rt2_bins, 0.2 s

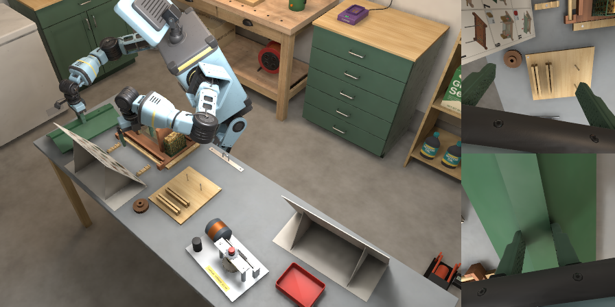R 633 -147 85, 0 0 -100, 36 -93 0, 36. L 405 376 316, 0 0 -100, -100 -10 0, 110. Base. Camera 470 1638 1440, -25 -65 -72, -93 38 -3

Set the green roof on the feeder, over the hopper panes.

0 128 128 163 128 128 128 196 128 128 128 128 128 128 1 128 128 128
